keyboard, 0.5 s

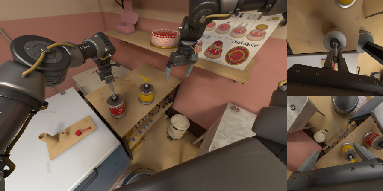R 178 294 422, 0 100 0, -96 0 -29, 110. L -216 424 482, 0 100 0, 50 0 -86, 15. Camera 707, 0 73 69, 100 0 0

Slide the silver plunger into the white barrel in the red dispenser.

L> a2 f14 x15
